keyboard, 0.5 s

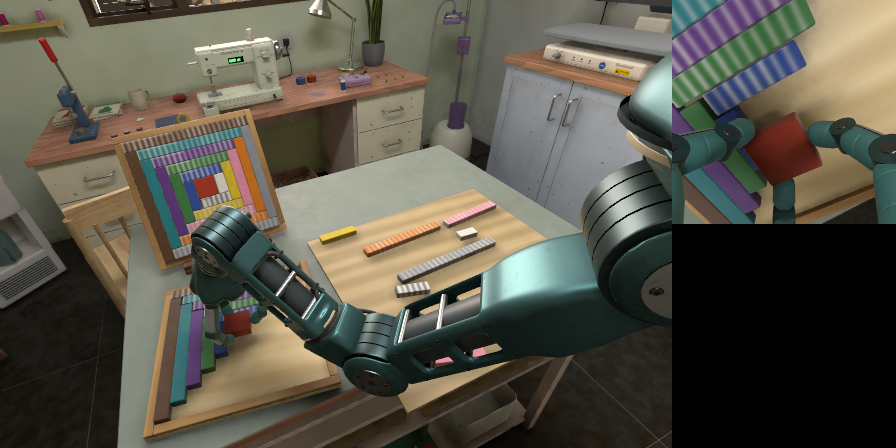R -210 517 413, 1 100 0, 70 0 -71, 48, tips 0 -34 152, 25 15 152, -29 17 152. Base. Camera 583, -4 60 80, 100 7 0

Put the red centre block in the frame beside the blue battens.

> f14 s1 q1 x15
